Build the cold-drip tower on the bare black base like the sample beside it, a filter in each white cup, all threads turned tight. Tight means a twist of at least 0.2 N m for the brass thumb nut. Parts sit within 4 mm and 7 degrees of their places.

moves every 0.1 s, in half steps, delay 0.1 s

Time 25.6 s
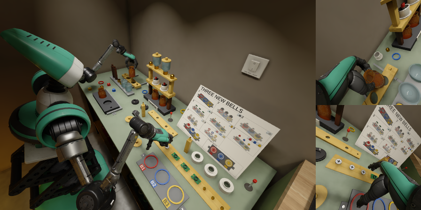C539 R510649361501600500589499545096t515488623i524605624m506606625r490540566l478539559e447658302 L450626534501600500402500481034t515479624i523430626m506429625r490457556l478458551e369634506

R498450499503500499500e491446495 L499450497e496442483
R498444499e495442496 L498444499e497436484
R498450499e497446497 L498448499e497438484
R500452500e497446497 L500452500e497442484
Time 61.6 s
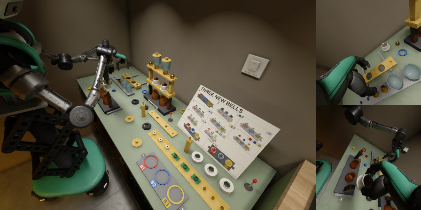C539 R427610448502600499462501592037t516520624i524572625m506572625r490543556l478542551e425607358 L434626527501600499420500440064t515492624i524414625m506414626r490460566l479461560e336607501

hold
hold
hold
hold
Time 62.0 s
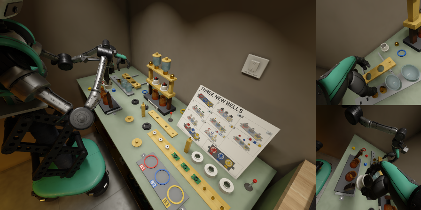C539 R427610447501600500462501592037t516520624i524572625m506572625r490543556l478542551e425607358 L435625526500600500420500440064t515492624i524414625m506414626r490460566l479461560e336607500

hold
hold
hold
L505514510t500504500i500496500m500496500
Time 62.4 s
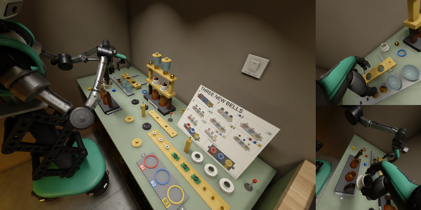C539 R428610447501600500462501592037t516520624i524572625m506572625r490543556l478542551e425607358 L435625526500600500420500440064t515492624i524414625m506414626r490460566l479461560e336607500

L511532521t500505500i500495500m500495500
L518552532
L522566543
L526574549m500499500
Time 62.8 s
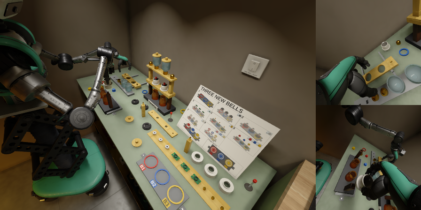C539 R427610447501600500462501592037t516520624i524572625m506572625r490543556l478542551e425607358 L437632530500600500420500440072t515497625i524409625m506410626r490460566l479461560e337607500

L528574551
L528570545
L524564539
L518552526
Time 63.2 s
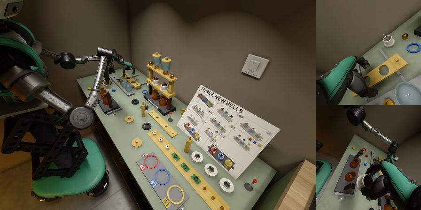C539 R427610447501600500462501592037t516520624i524572625m506572625r490543556l478542551e425607358 L443647540500600499420499440073t515497624i524409625m506409626r490460566l479461560e343603499

L510538514
L502518505
L499506502
hold
